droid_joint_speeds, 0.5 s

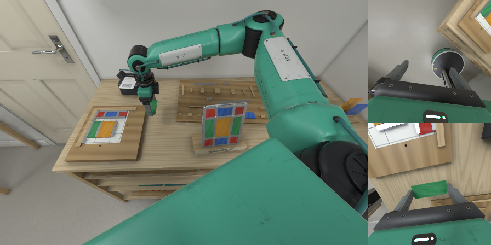R joints 100 32 -105 100 -83 79 4, 581 -117 104, 0 0 -100, 88 -47 0, 89. L joints 127 83 -100 127 110 -108 47, 384 402 274, 0 0 -100, 0 -100 0, 110. Torso joints 584. Base. Head -28 52. Camera 121 -34 548, 54 -29 -79, -47 -88 0

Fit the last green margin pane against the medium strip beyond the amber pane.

[-0.10, -0.52, 0.04, -0.33, -0.01, -0.02, 0.18, 0.28, 0.00, 0.00, 0.00, 0.00, 0.00, 0.00, 0.00, 0.00, 0.000, 0.000, 0.000, 0.000, 0.00, 0.00]
